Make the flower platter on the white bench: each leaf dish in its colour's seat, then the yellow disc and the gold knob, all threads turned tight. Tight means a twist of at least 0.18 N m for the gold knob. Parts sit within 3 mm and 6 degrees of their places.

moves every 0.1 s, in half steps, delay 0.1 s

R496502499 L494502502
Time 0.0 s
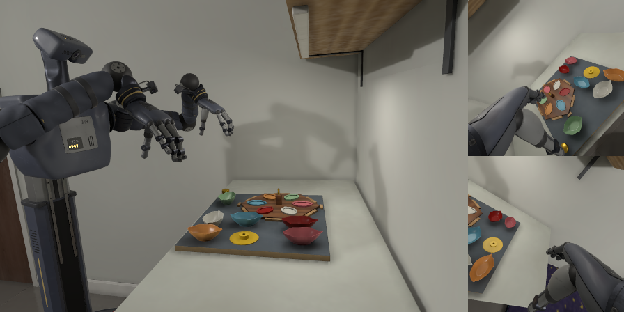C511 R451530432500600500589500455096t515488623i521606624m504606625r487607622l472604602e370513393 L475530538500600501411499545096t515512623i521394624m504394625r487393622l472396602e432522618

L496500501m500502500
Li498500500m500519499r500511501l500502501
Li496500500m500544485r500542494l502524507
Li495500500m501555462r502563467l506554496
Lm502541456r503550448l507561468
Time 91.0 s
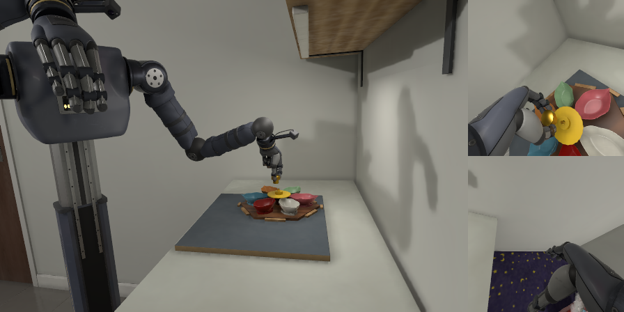C511 R442498365500600499564500423096t515488623i521606624m504606625r487607622l472604602e352480361 L531573526500600500466500406027t516476624i524434626m507434625r490458556l478458551e453546547

hold
hold
hold
hold
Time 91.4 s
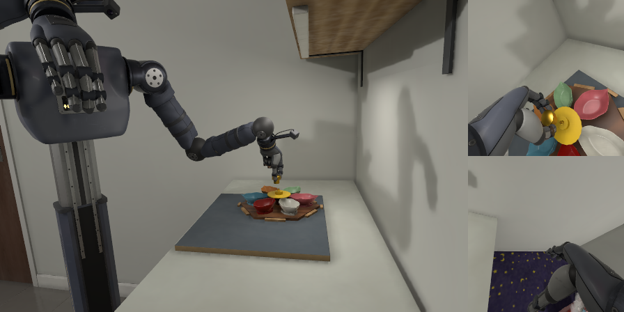C511 R441498365500600499564500423096t515488623i521606624m504606625r487607622l472604602e352480361 L532573526500600500466500406027t516476624i524434626m507434625r490457556l478458551e454546546

hold
L495502504
hold
hold
hold
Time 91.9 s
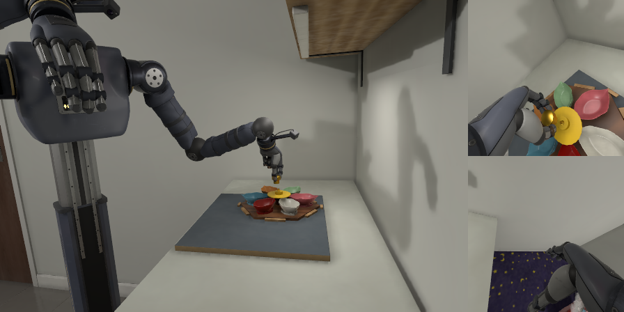C511 R441498365500600499564500423096t515488623i521606624m504606625r487607622l472604602e352480361 L532573526500600500466500406027t516476624i524434626m507434625r490457556l478458551e453546546

L502510493
L504520486
L503524489
L500522494
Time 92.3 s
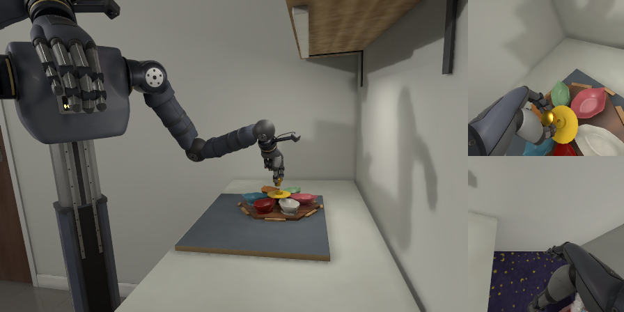C511 R441498365500600499564500423096t515488623i521606624m504606625r487607622l472604602e352480361 L533575524500600500466500406027t516476624i524434626m507434625r490457556l478458551e454547545

L497522499
L496520501
L496514501
L496506501
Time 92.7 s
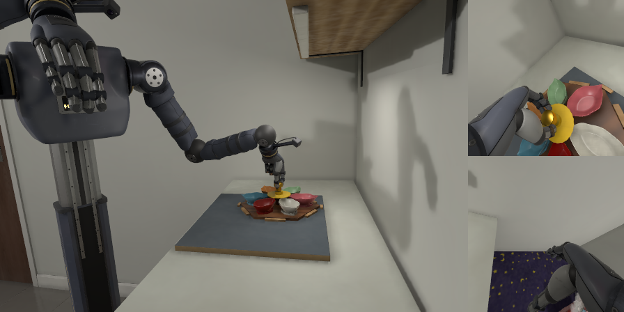C511 R441498365500600499564500423096t515488623i521606624m504606625r487607622l472604602e352480361 L533580524500600500466500406027t516476624i524434626m507434625r490457556l478458551e453548544

hold
hold
L496506501500512500500
L496506501500526500500
L496506501498550501500e501484535
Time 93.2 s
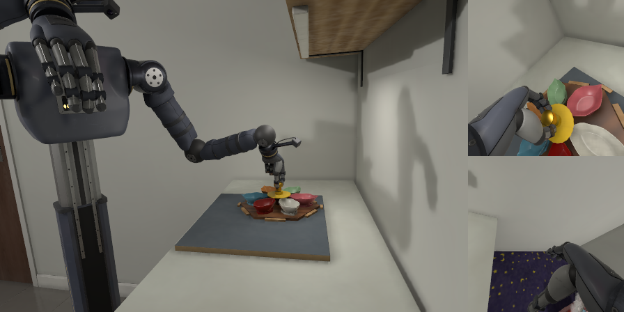C511 R441498365500600499564500423096t515488623i521606624m504606625r487607622l472604602e352480361 L533580524501600500463500407026t516476624i524434626m507434625r490457556l478458551e453547545

L497506503498572501500
L497506503500594500500
L495506504500610500500
L495506504500616500500e489428590
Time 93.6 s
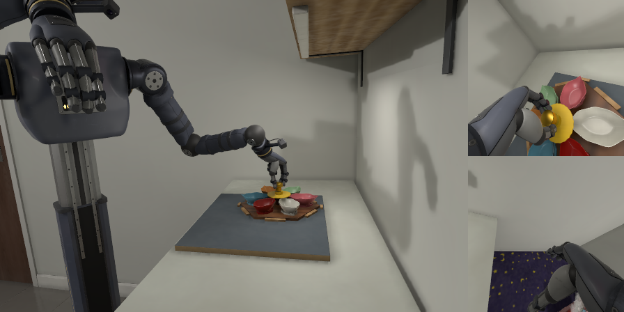C511 R441498365500600499564500423096t515488623i521606624m504606625r487607622l472604602e352480361 L533580523500600500424500435026t516476624i524435626m507434625r490457556l478458551e447542559

L494506502498616501500t499485497
L494506502498612501500
L495506504498608501500
L493506504500594500500
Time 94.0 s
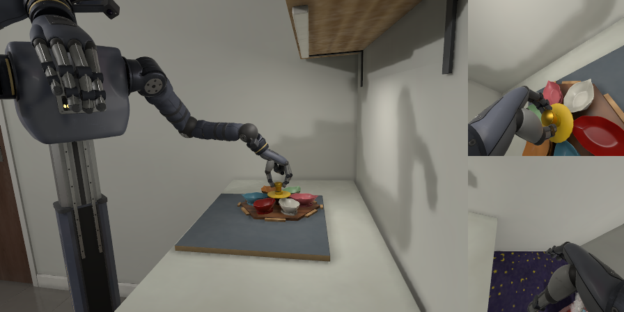C511 R441498365500600499564500423096t515488623i521606624m504606625r487607622l472604602e352480361 L533580523500600500401500513026t517476624i524434626m507434625r490457556l478458551e442524579

L493506504500578500500
L495506504498568501500
L496506506500566500500e558478483
L496506506500568500500e538532469
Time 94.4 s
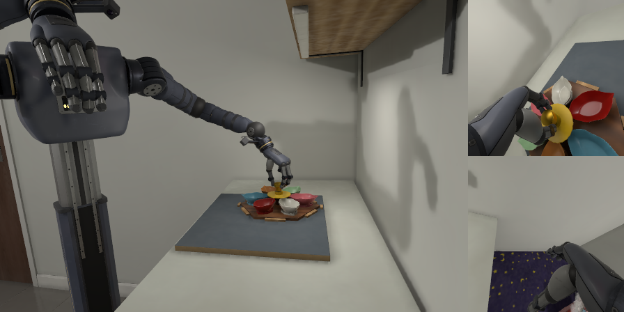C511 R441498365500600499564500423096t515488623i521606624m504606625r487607622l472604602e352480361 L533580523499600500426500567026t516475624i524434626m507434625r490457556l478458551e452505586

L496506506498570501500e538554456
L495506504498576501500t498486496i498510497
L495508504500590500500
L495506504500606500500
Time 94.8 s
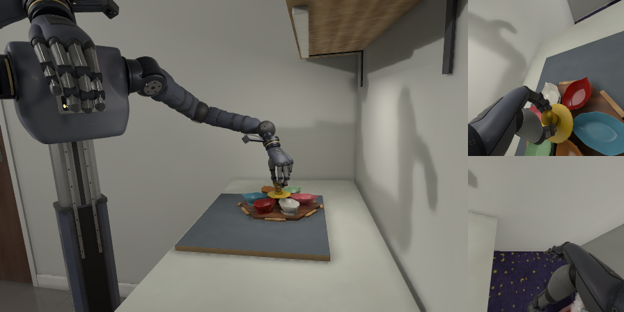C511 R441498365500600499564500423096t515488623i521606624m504606625r487607622l472604602e352480361 L533580523500600500461500592026t516475624i524434626m507434625r490457556l478458551e455512581

L493506504501608502500
L491504505501602502500
L492504507500598500500
L492504509500598500500
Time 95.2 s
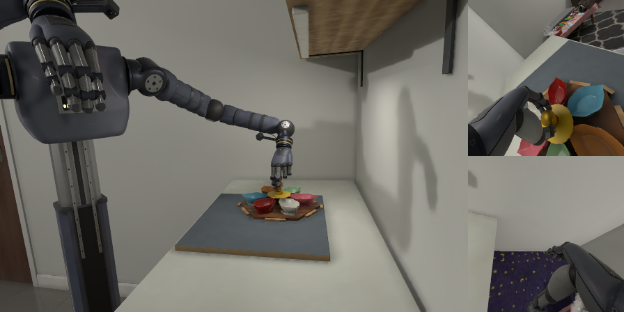C511 R441498365500600499564499423096t515488623i521606624m504606625r487607622l472604602e352480361 L533580523500600500540500592026t515476624i524435625m506434625r490457556l478458551e472510570

L492504507500596500500
L494504506500592500500e554514413
L494504506500580500500
L494504506500558500500
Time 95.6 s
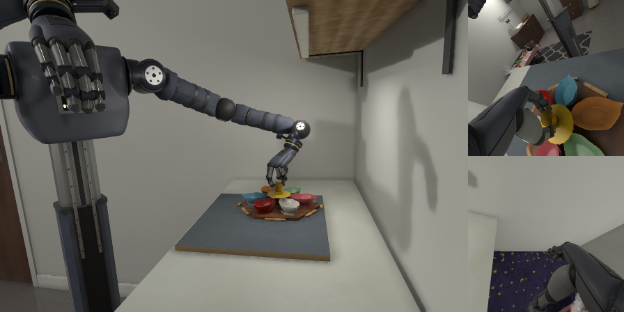C511 R441498365500600499564499423096t515488623i521606624m504606625r487607622l472604602e352480361 L533580523500600500589500545026t515476624i524435625m506434625r490457556l478458551e484509558

L493504504500534500500t501486497
L493504504502516499500
hold
hold
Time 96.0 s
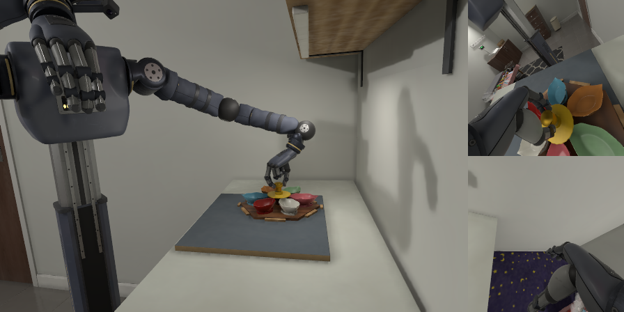C511 R441498365500600499564500423096t515488623i521606624m504606625r487607622l472604602e352480361 L533580523500600500598500518026t515476624i524435625m506434625r490457556l478458551e486510553

Lt501487498i499508498
Lt500494499i499504499m500503499
L493502504t500501500i500499500m500499500
L493500504500498500500t500502500i500498500m500498500
L493500504498488501500t500503500i500497500m500497500
L491500505497474499500t500504500i500497500m500496500
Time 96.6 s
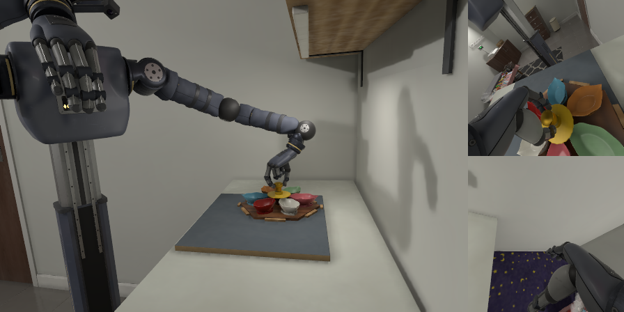C511 R441498365500600499564500423096t515488623i521606624m504606625r487607622l472604602e352480361 L533580523499600501598501519030t515478624i524432626m506432625r490457556l478458551e486510553

L491500505499450498500i499493500m500494500r500501502l500501502
L489500506500430500500t500501500i499495500m500496500r500502506l501503503
L489500506500420500500r500501504l501502505e483496526
L489498506500416500500r500503504l500501503e479486538
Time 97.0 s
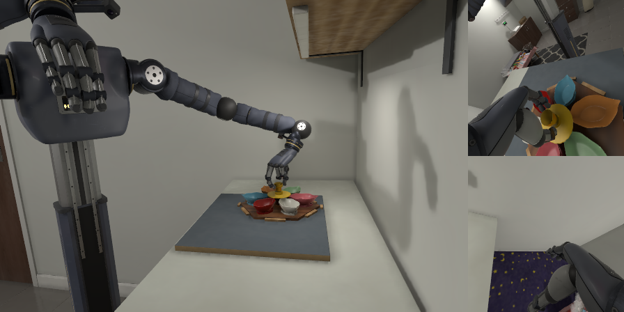C511 R441498365500600499564500423096t515488623i521606624m504606625r487607622l472604602e352480361 L533580524499600500587500549039t515481624i524426626m506426625r490458558l478460553e484509558

L490498503500416500500r500502504l500500502
L490498501498418501500l500500502
L489498499497420499500
L491500499499414498500r500500502l501500502
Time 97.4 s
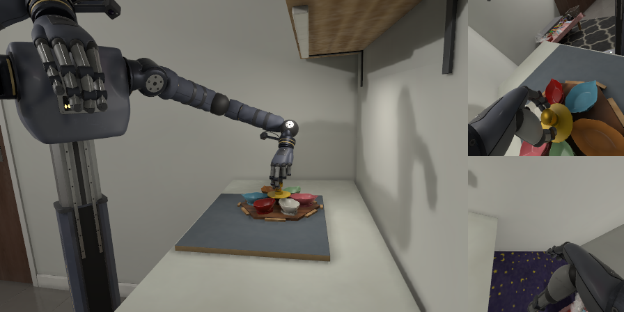C511 R442498365500600499564500423096t515488623i521606624m504606625r487607622l472604602e352480361 L533580524499600500543500590039t515480624i523426626m507426625r490460564l478461556e476504570

L493498498500400500500e450500539
L494496496500398500500l500500502
L494496494499414498500r500499501e478474524
L493496492499430498500i500501500l500500501e500466513
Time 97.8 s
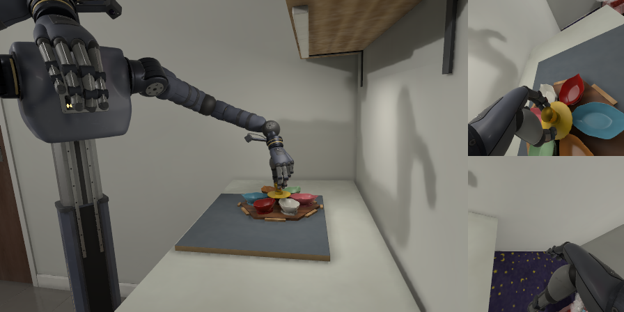C511 R442498366500600499564499423096t515488623i521606624m504606625r487607622l472604602e351480361 L533580525499600500468500595039t515480624i523425626m506426625r490460566l479461559e461503582

L493498492500436500500e504480505
L492498490500438500500e495516497
L491496490500438500500e476558491
L490496489502438499500e467586481
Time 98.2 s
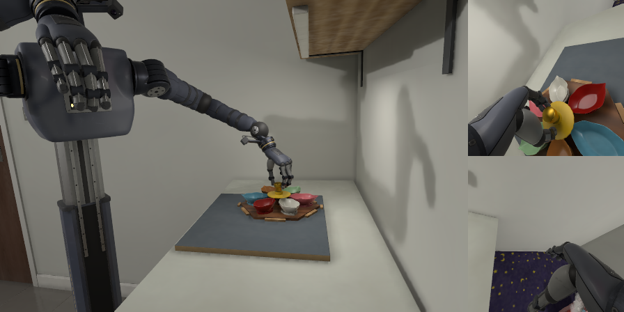C511 R442497367499600499564499423096t515488623i521606624m504606625r487607622l472604602e350481361 L534580525499600499429500571039t515480624i523426626m506426625r490460566l479461560e455500586

L490498489502434499500e471592469
L492498488503420501500e479594456
L492498488503408501500
L494500487503396501500
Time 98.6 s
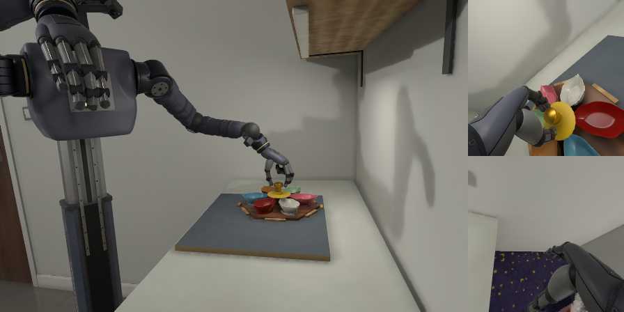C511 R442497367500600499564499423096t515488623i521606624m504606625r487607622l472604602e347482360 L533579525500600499403500523039t515480624i523426626m506426625r490460566l479461560e445520581

L494500489503390501500
L496502495503386501500
L496504501503386501500e553556397
L497506505503396503500
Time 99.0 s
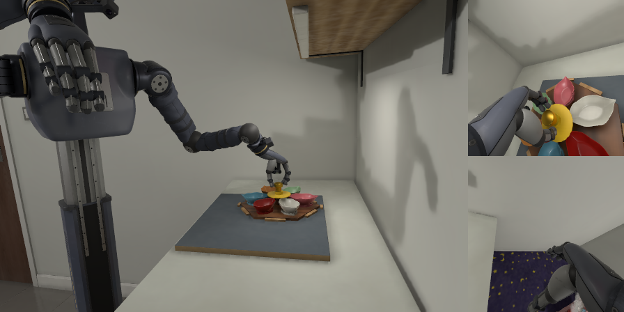C511 R441498364500600499564500423096t515488623i521606624m504606625r487607622l472604602e346482360 L533579522501600498416500446039t515480624i523426626m506426625r490460566l479461560e446540563

L499506509503410503500
L498508513501434504500
L497508518501458504500m500503499
L499508521501478502500m499505499
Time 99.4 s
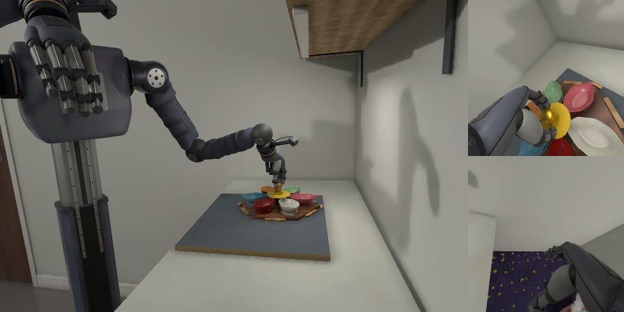C511 R441499363500600500564500423096t515488623i521606624m504606625r487607622l472604602e349481361 L533578521501600500460500408042t515480624i524425626m507422626r490460566l479461560e453547545

Li500502499m499507499
Lm499508498
hold
Lm500501500
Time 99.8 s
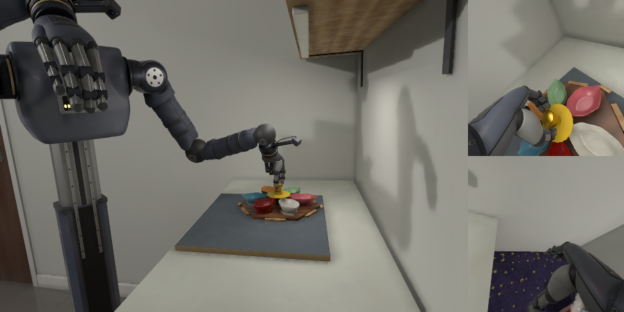C511 R442498366500600499564499423096t515488623i521606624m504606625r487607622l472604602e352480361 L533579523501600500466500406037t515480624i524427625m506428625r490460566l479461560e454547544

Lm500498501
L494500494m500497501
L491498492
hold
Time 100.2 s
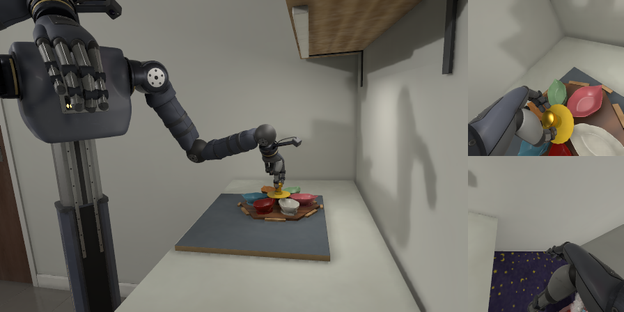C511 R442498366500600499564499423096t515488623i521606624m504606625r487607622l472604602e351481361 L533579523500600500465500406038t515480624i524427625m506427625r490460566l479461560e454547543

L496500499
hold
hold
L499504509498500501500t500495500i500504500
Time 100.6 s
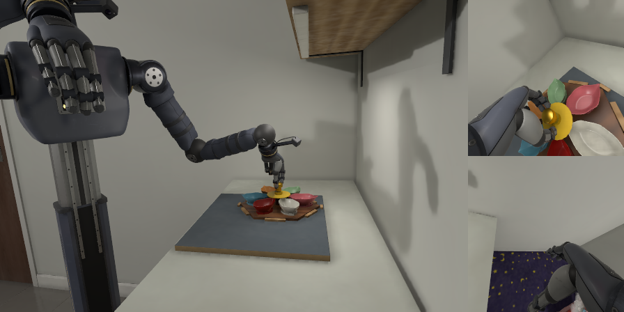C511 R441498364500600500564500423096t515488623i521606624m504606625r487607622l472604602e352480361 L533579522500600501465501406039t515480624i524426625m506425625r490460566l479461560e454547543

L498506507
Li500504500
L496504499t500496500i500504500
Lt500501500i500504500
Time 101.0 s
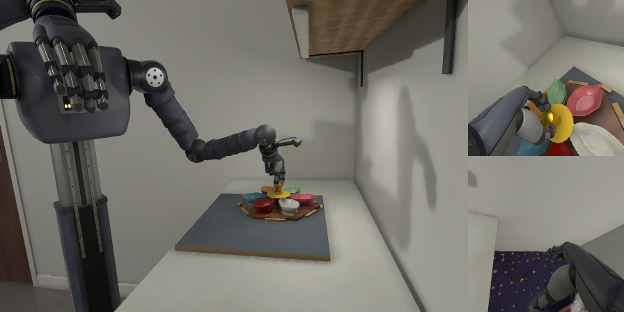C511 R442498366500600499564499423096t515488623i521606624m504606625r487607622l472604602e352480361 L533579523500600500465500406033t515476624i524431625m506426625r490460566l479461560e454547544

L496504499500502500500i500504500
L494504500500510500500t500498500i500501500m500502500
L494504502500524500500t501492499i499503499m500504499r500500498l500500498
L497502503500550500500t501488497i499505498m500506498r500500497l501500497e501484535
